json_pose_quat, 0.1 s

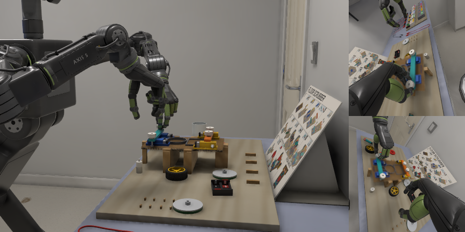R 452 -206 1044, -1 0 -100, 71 70 -1, 42, tips 15 18 124, 24 76 125, 6 75 125, -10 40 66, -22 39 59. L 435 64 960, 0 0 -100, -47 88 0, 15, tips 18 -31 124, 24 -63 125, 5 -58 124, -10 -43 56, -22 -42 51. Base. Camera 699 -1193 1221, -17 97 -18, 99 17 -1
{"right": {"position": [0.452, -0.206, 1.044], "rotation": [0.004, -0.385, -0.923, 0.002], "gripper": 0.042, "thumb": [0.015, 0.018, 0.124], "index": [0.024, 0.076, 0.125], "middle": [0.006, 0.075, 0.125], "ring": [-0.010, 0.040, 0.066], "little": [-0.022, 0.039, 0.059]}, "left": {"position": [0.435, 0.064, 0.960], "rotation": [0.001, 0.245, -0.970, 0.000], "gripper": 0.015, "thumb": [0.018, -0.031, 0.124], "index": [0.024, -0.063, 0.125], "middle": [0.005, -0.058, 0.124], "ring": [-0.010, -0.043, 0.056], "little": [-0.022, -0.042, 0.051]}, "base": [0.000, 0.000, 0.000]}

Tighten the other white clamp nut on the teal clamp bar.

{"right": {"position": [0.452, -0.207, 1.044], "rotation": [0.004, -0.385, -0.923, 0.001], "middle": [0.007, 0.076, 0.126], "little": [-0.021, 0.039, 0.059]}, "left": {"position": [0.434, 0.062, 0.960], "rotation": [0.004, 0.139, -0.990, 0.000], "gripper": 0.001, "thumb": [0.018, -0.065, 0.108], "index": [0.021, -0.044, 0.118], "middle": [0.005, -0.044, 0.116], "ring": [-0.010, -0.043, 0.055], "little": [-0.021, -0.041, 0.051]}, "base": [0.000, 0.000, -0.001]}
